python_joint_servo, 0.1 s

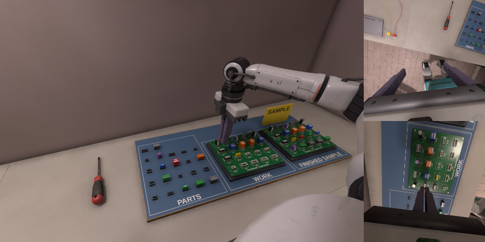R joints 73 85 -72 96 -92 91 -55, 399 -512 102, 1 0 -100, -91 41 -1, 5. L joints 150 30 -110 97 141 -98 61, 350 130 395, 0 0 -100, 0 -100 0, 128. Torso joints 358. Base. Head -42 34. Camera 135 -60 525, 61 -56 -57, -68 -74 0
right.servo_j([1.283, 1.477, -1.262, 1.672, -1.601, 1.584, -0.959])
right.gripper.move(0.005)
left.servo_j([2.612, 0.530, -1.928, 1.699, 2.459, -1.706, 1.063])
left.gripper.move(0.128)
torso.move(0.358)
base.move(0.000, 0.000, 0.000)
head.move(-0.741, 0.601)

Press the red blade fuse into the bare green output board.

right.servo_j([1.245, 1.611, -1.271, 1.704, -1.565, 1.538, -1.054])
right.gripper.move(0.000)
left.servo_j([2.612, 0.530, -1.928, 1.699, 2.458, -1.706, 1.063])
head.move(-0.740, 0.601)
